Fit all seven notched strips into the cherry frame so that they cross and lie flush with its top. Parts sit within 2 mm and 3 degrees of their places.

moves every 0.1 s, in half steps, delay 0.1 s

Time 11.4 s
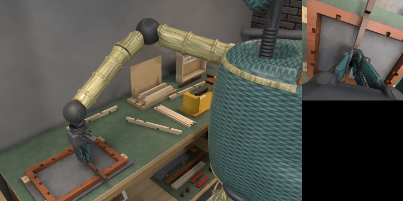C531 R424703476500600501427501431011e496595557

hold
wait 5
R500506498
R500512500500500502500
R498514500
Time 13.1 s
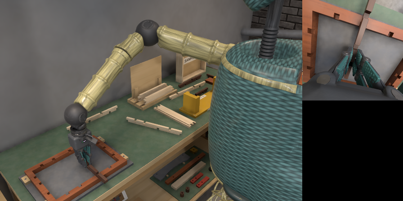C531 R424707475500600499427499432011e495597556

R496516504
R496516500
R498512496
R502506494
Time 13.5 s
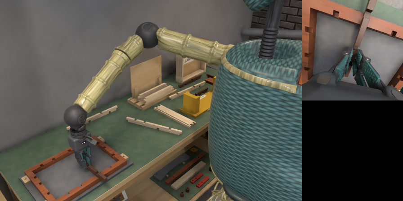C531 R423709476500600499427500431012e495600557

R504506496
R504506500
R502506504
R500506504
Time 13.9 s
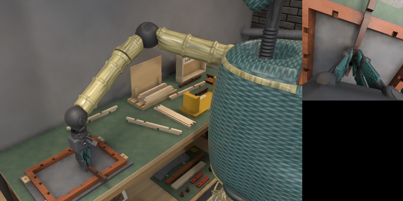C531 R424709476500600500427500432012e495599556

R496506502
R496508500
R498510496
R502512496
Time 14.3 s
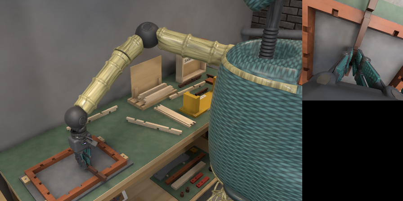C531 R423710476500600500427500431011e495599556

R504516496
R502520498
R502522498
R502524498
hold
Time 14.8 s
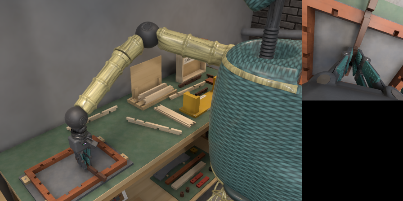C531 R423710476499600501427500432012e495599556

R502520498
hold
R502516498
R500508500
R500496500500500500500
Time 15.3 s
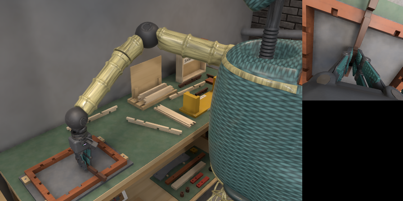C531 R423710476499600501427500432011e494599556

R500486502504500504500e502484498
R498476502508500508500e502476494
R492474508512500510500
R484476516512500512500
